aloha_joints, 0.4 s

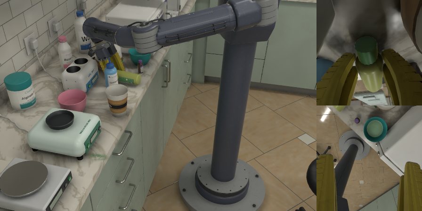R joints 107 34 -78 122 -110 125 -145, 429 -124 348, 0 0 -100, 21 -98 0, 110. L joints 79 4 -95 63 -130 125 -16, 590 5 26, -33 21 -92, -54 -84 0, 45. Camera 637 1424 852, -13 -80 -58, -98 17 -1
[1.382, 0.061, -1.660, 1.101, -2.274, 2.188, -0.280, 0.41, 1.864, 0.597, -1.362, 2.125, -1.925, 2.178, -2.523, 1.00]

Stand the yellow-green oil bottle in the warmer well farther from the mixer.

[1.400, 0.086, -1.643, 1.172, -2.280, 2.176, -0.250, 0.32, 1.865, 0.596, -1.361, 2.126, -1.925, 2.179, -2.522, 1.00]
